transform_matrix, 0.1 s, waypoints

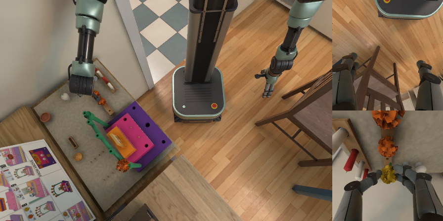R 238 -587 863, -39 -39 -83, 70 -71 0, 24, tips 0 -20 145, 12 21 146, -12 22 147. L 144 333 625, -4 12 -99, -100 1 4, 126, tips 0 75 145, 12 -74 147, -12 -74 147. Base. Camera 600 -170 1592, -30 -6 -95, 0 100 -7
right matrix: 0.595 0.701 -0.394 0.238 0.582 -0.713 -0.390 -0.587 -0.555 0.002 -0.832 0.863; gripper: 0.024; thumb: 0.000 -0.020 0.145; index: 0.012 0.021 0.146; middle: -0.012 0.022 0.147
left matrix: -0.014 -0.999 -0.035 0.144 -0.992 0.009 0.124 0.333 -0.124 0.037 -0.992 0.625; gripper: 0.126; thumb: 0.000 0.075 0.145; index: 0.012 -0.074 0.147; middle: -0.012 -0.074 0.147
base: 0.000 0.000 0.000

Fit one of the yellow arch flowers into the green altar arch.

right matrix: 0.377 0.899 -0.225 0.276 0.747 -0.438 -0.500 -0.538 -0.548 0.021 -0.836 0.938; gripper: 0.009; thumb: 0.000 -0.014 0.143; index: 0.012 0.018 0.145; middle: -0.012 0.017 0.145
left matrix: -0.011 -0.999 -0.032 0.144 -0.992 0.007 0.126 0.333 -0.125 0.033 -0.992 0.624
base: 0.000 0.000 0.001
